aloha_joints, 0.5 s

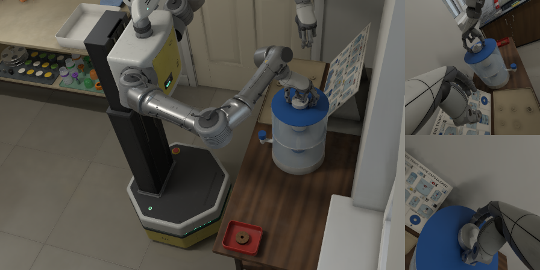R joints 89 44 -63 95 -118 86 -113, 658 -41 1081, 2 -1 -100, 100 0 2, 66, tips 12 9 134, 26 91 136, 7 91 136, -11 46 61. L joints 95 83 -82 113 117 -52 -14, 609 257 1112, 0 0 -100, -50 87 0, 44, tips 14 -21 134, 26 -81 136, 7 -81 135, -11 -43 71. Torso joints 701. Base. Camera 866 -1249 2382, -30 57 -76, 94 32 -13
[1.657, 1.444, -1.427, 1.976, 2.034, -0.899, -0.241, 0.42, 0.014, -0.021, 0.134, 0.026, -0.081, 0.136, 0.007, -0.081, 0.135, -0.011, -0.043, 0.071, 1.545, 0.776, -1.098, 1.660, -2.067, 1.504, -1.965, 0.63, 0.012, 0.009, 0.134, 0.026, 0.091, 0.136, 0.007, 0.091, 0.136, -0.011, 0.046, 0.061, 0.701, 0.000, 0.000, 0.000]

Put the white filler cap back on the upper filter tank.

[1.657, 1.444, -1.427, 1.976, 2.034, -0.899, -0.241, 0.42, 0.014, -0.021, 0.134, 0.026, -0.081, 0.136, 0.007, -0.081, 0.135, -0.011, -0.044, 0.071, 1.545, 0.776, -1.098, 1.660, -2.067, 1.504, -1.966, 0.77, 0.010, 0.003, 0.134, 0.026, 0.099, 0.136, 0.007, 0.099, 0.136, -0.011, 0.043, 0.070, 0.701, 0.000, 0.000, 0.000]
